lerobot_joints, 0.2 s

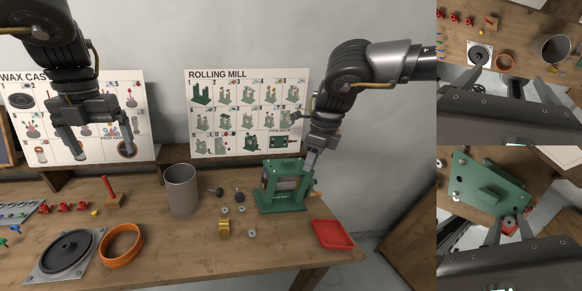R joints 138 35 -130 102 -75 35 105, 509 -328 186, 0 0 -100, 67 -74 0, 34. L joints 148 21 -126 97 -76 51 154, 486 226 293, 0 0 -100, 0 -100 0, 110. Torso joints 597. Base. Camera 140 -9 496, 85 -8 -52, -10 -100 0
{"right_j1.pos": 138.3, "right_j2.pos": 35.2, "right_j3.pos": -129.7, "right_j4.pos": 101.7, "right_j5.pos": -74.8, "right_j6.pos": 35.2, "right_j7.pos": 105.5, "right_grip.pos": 31, "left_j1.pos": 148.3, "left_j2.pos": 21.3, "left_j3.pos": -126.3, "left_j4.pos": 96.6, "left_j5.pos": -75.8, "left_j6.pos": 51.3, "left_j7.pos": 154.0, "left_grip.pos": 100, "t1.pos": 597.5, "forward.pos": 0.0, "left.pos": 0.0, "turn_left.pos": 0.0}

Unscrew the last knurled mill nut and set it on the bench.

{"right_j1.pos": 137.9, "right_j2.pos": 35.3, "right_j3.pos": -129.1, "right_j4.pos": 101.5, "right_j5.pos": -75.5, "right_j6.pos": 35.2, "right_j7.pos": 114.1, "right_grip.pos": 11, "left_j1.pos": 148.4, "left_j2.pos": 21.3, "left_j3.pos": -126.3, "left_j4.pos": 96.6, "left_j5.pos": -75.9, "left_j6.pos": 51.3, "left_j7.pos": 153.9, "left_grip.pos": 100, "t1.pos": 597.4, "forward.pos": 0.0, "left.pos": 0.0, "turn_left.pos": 0.0}
